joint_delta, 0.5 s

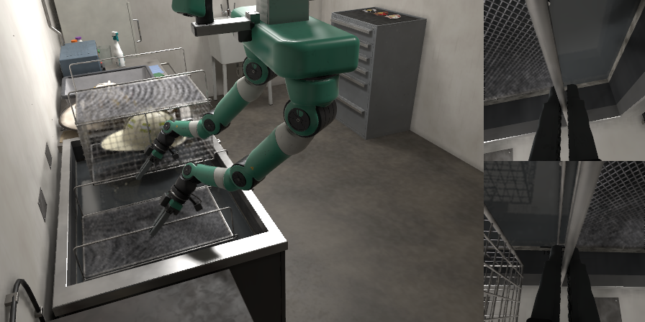R joints 46 36 44 -138 58 114, 460 -481 812, 68 11 -72, -9 99 6, 6. L joints -51 34 46 137 64 -112, 427 -97 811, 68 14 -72, -9 99 11, 6. Torso joints 297. Base. Camera 361 1061 1686, -19 -85 -49, -97 24 -6

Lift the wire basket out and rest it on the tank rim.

R502502501503502498495 L498502502499503500495 T501 B500500500
